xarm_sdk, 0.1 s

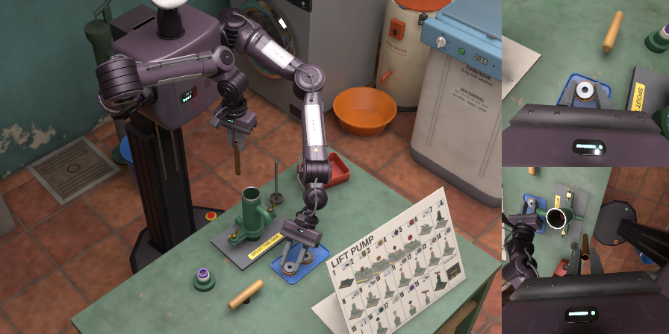R 345 -52 318, 0 0 -100, -97 -23 0, 15. L 597 -113 33, 14 -70 -70, -98 -20 0, 34. Base. Camera 1274 -976 1547, -48 51 -71, 74 67 -3
right.set_servo_cartesian([345.4, -51.8, 317.8, -180.0, -0.3, -76.9])
right.set_gripper_position(117)
left.set_servo_cartesian([597.4, -113.1, 33.3, 179.9, -45.7, -78.5])
left.set_gripper_position(260)
base.move(0.0, 0.0, 0.0)

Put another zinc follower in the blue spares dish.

right.set_servo_cartesian([345.4, -52.0, 318.1, -180.0, -0.3, -76.9])
right.set_gripper_position(0)
left.set_servo_cartesian([597.4, -112.9, 32.3, 179.8, -45.6, -78.5])
left.set_gripper_position(337)
